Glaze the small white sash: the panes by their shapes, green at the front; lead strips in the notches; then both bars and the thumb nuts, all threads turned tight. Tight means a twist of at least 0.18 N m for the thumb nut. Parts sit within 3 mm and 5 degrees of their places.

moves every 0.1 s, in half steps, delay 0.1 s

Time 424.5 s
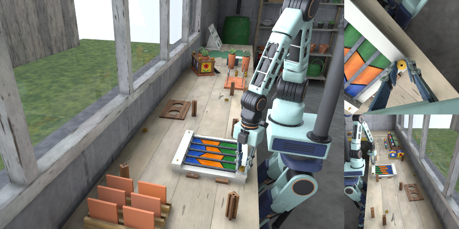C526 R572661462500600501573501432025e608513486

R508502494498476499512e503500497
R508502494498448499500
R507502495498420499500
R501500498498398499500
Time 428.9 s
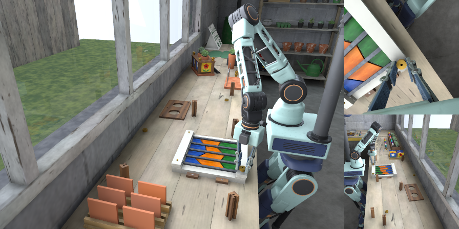C526 R573661462500600501566501425026e573526522

R503500500500614500500
R503500500499614502500
R504500498499614502500
R504500498499616502500
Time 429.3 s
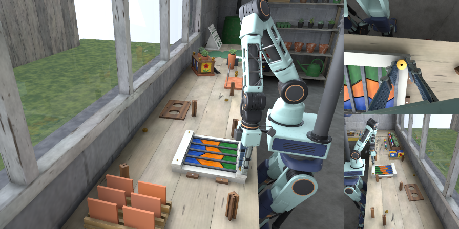C526 R573661462500600501487501401026e581520514

R504500498499614502500
R504500498500614500500
R504500498498614499500
R503500500497616500500
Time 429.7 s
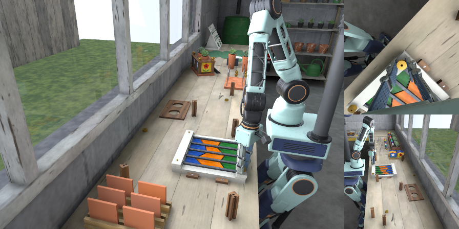C526 R573661461500600501417501445025e588517507

R502500501499616502500
R503500500500614500500
R504500501500612500500
R504500501500614500500
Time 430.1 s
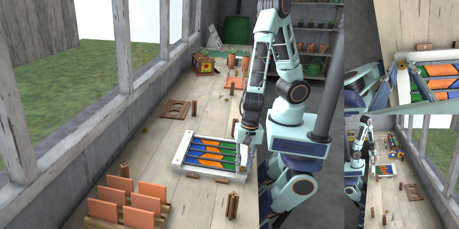C526 R573661461500600500404500526025e593515501

R506500499499614502500
R507500501499614502500
R508500499500614500500
R508500499500614500500
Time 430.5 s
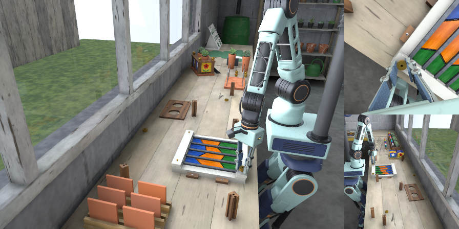C526 R572661462500600500457499590025e597514497

R510500498498614499500
R510500498498614499500
R511500496498612499500
R509500495498614499500
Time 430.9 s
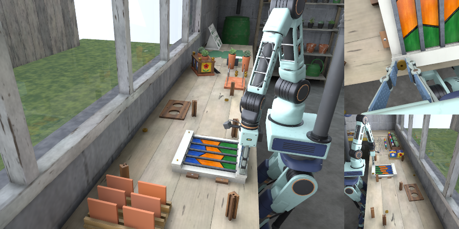C526 R572661462499600501540500592025e601513493

R509500495498614499500
R511500493498612499500
R509500492498612499500
R509500492497612500500
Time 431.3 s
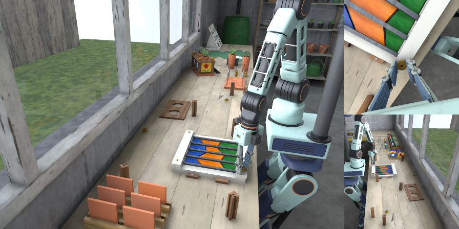C526 R572661462500600502595500531025e604513489

R509500492497614500500
R508500491497610500500
R508500491498604499500
R508500491498590499500
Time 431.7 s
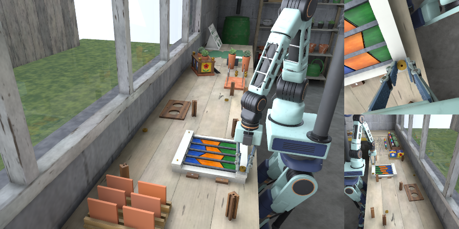C526 R572661463500600501587501451025e608514486

R508500491497554500500
R506500492
hold
R506500492498498499500
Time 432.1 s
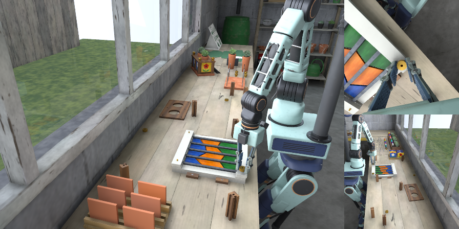C526 R572661462499600501572501431025e609514485

R506500492498494499512
R506500492498474499500
R505500494498450499500
R501500498498420499500
R500500500500396500500
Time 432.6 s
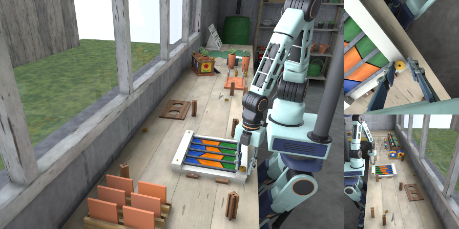C526 R573661461500600501588501452037e607513486

R500500500500388500500
R499500502501386498500
R499500502500386500500
R500500500500388500500
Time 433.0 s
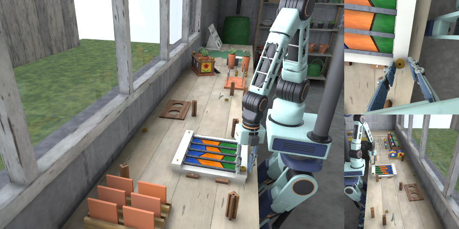C526 R573661461500600501594500533037e604513490

R500500500500386500500
R499500502501386498500
R499500502501386498500
R500500500500384500500
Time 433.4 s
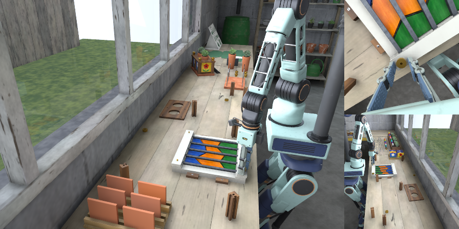C526 R573661462500600501537499593037e601513493

R500500500500386500500
R500500500501386498500
R500500500501386498500
R499500502500388500500
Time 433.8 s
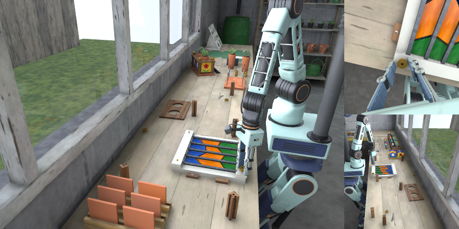C526 R573661461500600501454499589037e597514497

R499500502500388500500
R500500500500386500500
R500502500501386498500
R500502500501386498500
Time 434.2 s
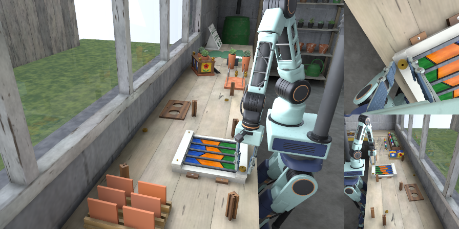C526 R573661461500600500403500524037e593515501

R498500499500388500500
R499500502500386500500
R500500503501386498500
R500500500501388498500
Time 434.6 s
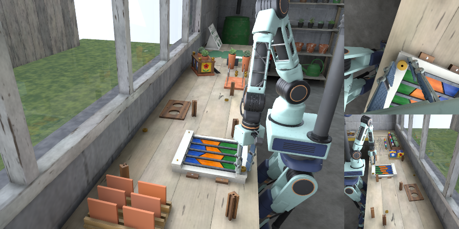C526 R573661462500600500418500443037e588517506

R500500500500388500500
R500500500500386500500
R499500502500386500500
R498500499501386498500
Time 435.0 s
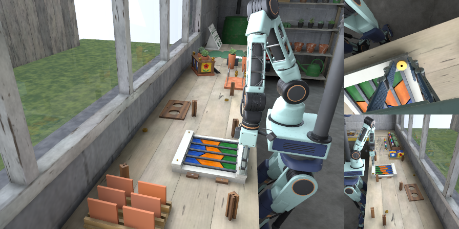C526 R573661461500600500489500401037e582520513

R500500500503386500500
R500502500500388500500
R500502500500388500500e459534541
R499500502501388498500
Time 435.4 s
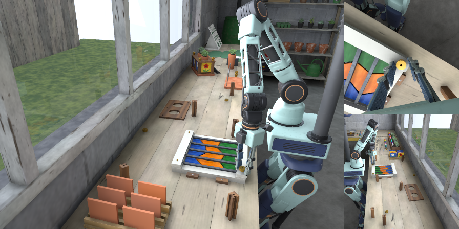C526 R573661461500600500567500426037e573526521

R500500500501396498500
R500500500500410500500
R500500500500448500500
R500500500500482500500
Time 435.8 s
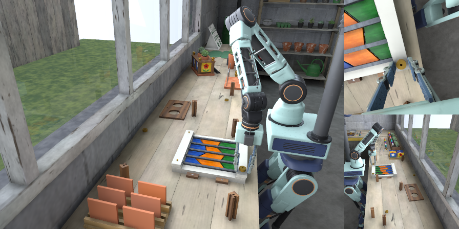C526 R573661462500600500599500488037e568532527

hold
hold
R500500500500524500481
R500500500500552500500
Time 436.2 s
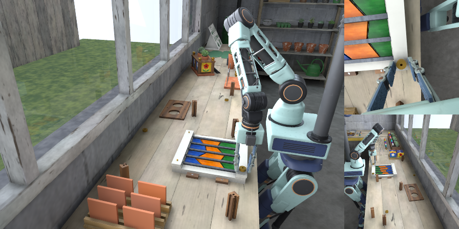C526 R573661461500600500599500489037e568531526

R500500500500580500500
R503500500500600500500
R503500500499612502500
R503500500499614502500
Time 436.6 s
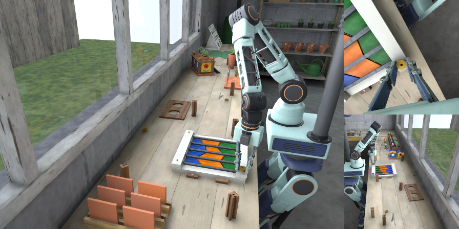C526 R573661461500600501574500432026e574525520

R503500500499614502500
R504500498500614500500
R504500498500614500500
R504500498500614500500
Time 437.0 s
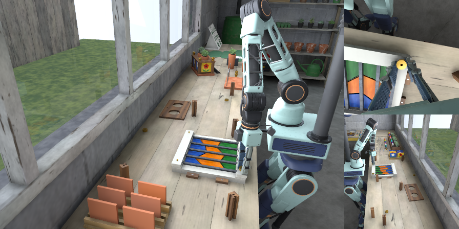C526 R573661462500600501497501400026e582520512

R504500498499614502500
R504500498499614502500
R501500498500614500500
R503500500500614500500
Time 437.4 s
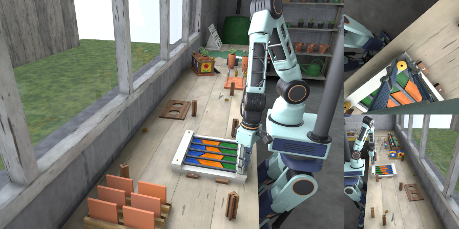C526 R573661461500600501423500437025e589516505

R503500500499614502500
R503500500499614502500
R504500501499612502500
R506500499499614502500
